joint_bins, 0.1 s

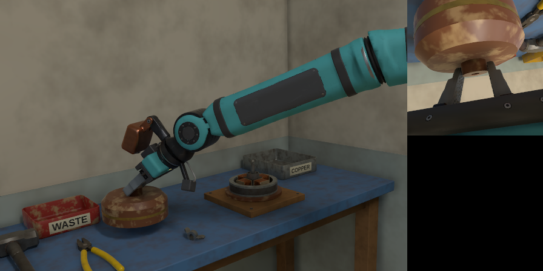R joints -59 6 105 0 19 0, 475 699 107, 39 66 -64, -86 51 0, 40. Base. Camera -499 626 405, 98 -10 -19, -11 -99 -4

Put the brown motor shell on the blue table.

128 129 129 128 126 128 1 128 128 128
